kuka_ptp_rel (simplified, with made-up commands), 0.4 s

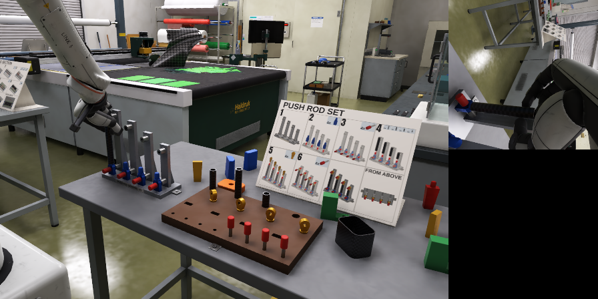R joints -27 23 115 -50 -24 -8, 647 360 135, 69 3 -72, 0 100 3, 11, tips 25 43 155, 25 88 157, 9 62 94, -14 59 85, -31 57 77. Torso joints 575. Base. Camera -53 -539 462, 79 51 -33, 55 -83 2

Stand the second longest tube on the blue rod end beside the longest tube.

PTP_REL {A1 -1.90, A2 -6.27, A3 5.02, A4 0.01, A5 2.06, A6 0.38}
GRIP(25.6)
SET_thumb({thumb_x -1.1, thumb_y -6.7, thumb_z 1.0})
SET_index({index_x -0.5, index_y 6.7, index_z -1.0})
SET_middle({middle_x 0.0, middle_y -0.8, middle_z 9.4})
SET_ring({ring_x 0.1, ring_y -1.3, ring_z 5.0})
SET_little({little_x 0.3, little_y -1.8, little_z 7.2})
